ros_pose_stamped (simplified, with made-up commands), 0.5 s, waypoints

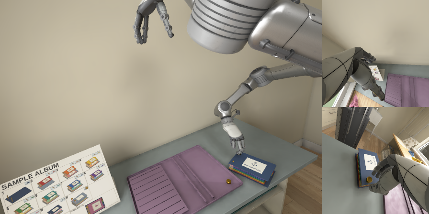R 448 -152 81, -1 3 -100, -59 80 3, 29, tips 15 28 134, 25 73 135, 7 74 136, -11 43 71. L 691 73 706, 0 0 -100, -100 0 0, 104, tips 9 10 133, 25 -112 135, 6 -113 135, -11 -113 131. Base. Camera 379 609 690, 51 -77 -38, -86 -48 -18
right_pose: {position: {x: 0.4482, y: -0.1521, z: 0.0810}, orientation: {x: 0.312, y: -0.950, z: -0.018, w: 0.001}}
right_gripper: {position: 0.0290}
right_thumb: {thumb_x: 0.0149, thumb_y: 0.0283, thumb_z: 0.1344}
right_index: {index_x: 0.0254, index_y: 0.0733, index_z: 0.1352}
right_middle: {middle_x: 0.0071, middle_y: 0.0736, middle_z: 0.1355}
right_ring: {ring_x: -0.0108, ring_y: 0.0435, ring_z: 0.0714}
left_pose: {position: {x: 0.6913, y: 0.0734, z: 0.7058}, orientation: {x: -0.707, y: 0.707, z: 0.002, w: 0.000}}
left_gripper: {position: 0.1037}
left_thumb: {thumb_x: 0.0088, thumb_y: 0.0099, thumb_z: 0.1331}
left_index: {index_x: 0.0249, index_y: -0.1124, index_z: 0.1349}
left_middle: {middle_x: 0.0065, middle_y: -0.1126, middle_z: 0.1353}
left_ring: {ring_x: -0.0113, ring_y: -0.1132, ring_z: 0.1313}
base: {forward: 0.0000, left: 0.0000, turn_left: 0.000}

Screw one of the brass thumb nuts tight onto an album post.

right_pose: {position: {x: 0.4390, y: -0.1522, z: 0.0821}, orientation: {x: 0.678, y: -0.735, z: -0.011, w: 0.011}}
right_gripper: {position: 0.0291}
right_thumb: {thumb_x: 0.0152, thumb_y: 0.0285, thumb_z: 0.1344}
right_ring: {ring_x: -0.0107, ring_y: 0.0428, ring_z: 0.0710}
left_pose: {position: {x: 0.6912, y: 0.0735, z: 0.7058}, orientation: {x: -0.707, y: 0.707, z: 0.001, w: 0.000}}
base: {forward: 0.0000, left: -0.0004, turn_left: 0.000}
